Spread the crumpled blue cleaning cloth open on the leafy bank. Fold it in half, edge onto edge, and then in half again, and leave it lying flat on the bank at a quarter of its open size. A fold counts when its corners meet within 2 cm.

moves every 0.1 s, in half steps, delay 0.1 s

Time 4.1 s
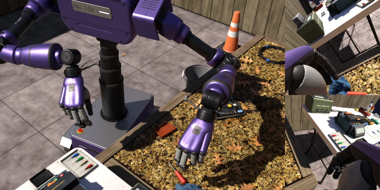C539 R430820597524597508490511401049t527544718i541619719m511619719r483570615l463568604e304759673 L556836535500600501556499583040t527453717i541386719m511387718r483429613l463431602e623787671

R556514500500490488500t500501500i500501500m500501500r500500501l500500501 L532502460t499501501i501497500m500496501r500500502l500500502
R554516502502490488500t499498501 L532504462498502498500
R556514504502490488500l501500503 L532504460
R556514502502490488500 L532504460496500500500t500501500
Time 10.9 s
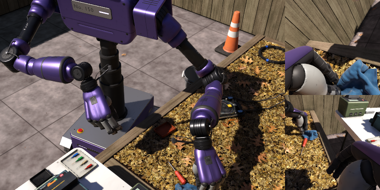C539 R464829598540589522514517403049t526544718i541620719m511620719r483570616l463569604e320770669 L573872517500600501472499596000t526432719i542410720m511409720r483430615l463431604e607806667

Lt502478493i497511496m499511495r500500495
Lr500500495l501499496
Lr500499495l501499496
L500498500r500499495l501499496
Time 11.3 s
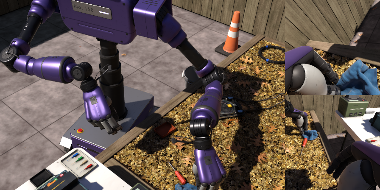C539 R464829598540589522514517403049t526544718i541620719m511620719r483570616l463569604e320770669 L573872517500600501472499596000t526431718i542411720m511409720r483429608l463430598e607806667

L500492500r499499495l500499496
L498480502r499499495l500499496
L498468502r499499495l500499496
L498456502r500499496l500499496e504486474
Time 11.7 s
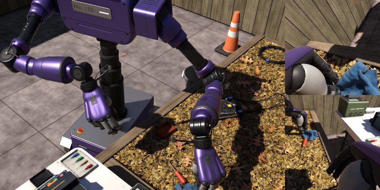C539 R464829598540589522514517403049t526544718i541620719m511620719r483570616l463569604e320770669 L573868517500600500472500596000t526431718i542411720m511409720r483428601l462428592e607806666

L496450500r500498497l500499497e506482470
L494442502500502500500
L490436502500506500500r499497499
L488428504502510500500r499497499
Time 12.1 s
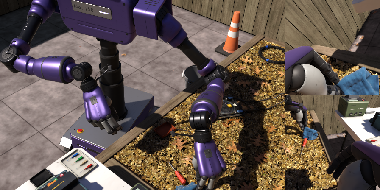C539 R464829598540589522514517403049t526544718i541620719m511620719r483570616l463569604e320770669 L571858517500600499473501596000t526431718i542411720m511409720r483427599l462427589e609803665

L484420506502514500500
L480412506502516500500
L476406508502518500500
L476402506502520500500
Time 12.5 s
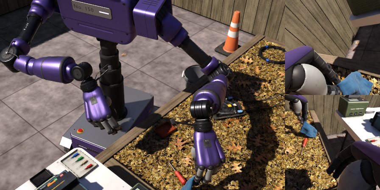C539 R464829598540589522514517403049t526544718i541620719m511620719r483570616l463569604e320770669 L567838518501600499485501599000t526431718i542411720m511409720r482425598l461427589e614795662

L476404508502522502500e518448450
L474406510504522502500
L472414516504522502500
L464422528502526502500
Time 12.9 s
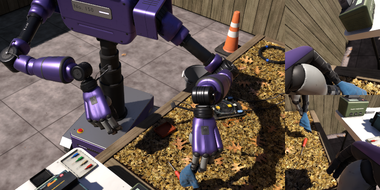C539 R464829598540589522514517403049t526544718i541620719m511620719r483570616l463569604e320770669 L562819520501600499501501600000t526431718i542411720m511409720r482424598l461427589e619787657

L456434540502528502500
L450446552502532502500
L446456560502534502500
L442464566504536502500
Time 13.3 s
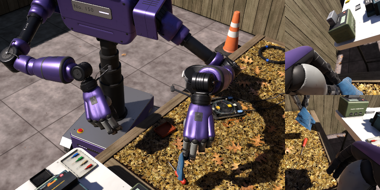C539 R464829598540589522514518403049t526544718i541620719m511620719r483570616l463569604e320770669 L552807530501600498523502597000t526431718i542411720m511409720r482424598l461427589e620785658

L440470570504536504500
L440480572506536506500
L438488574508536508500
L438494574510536510500
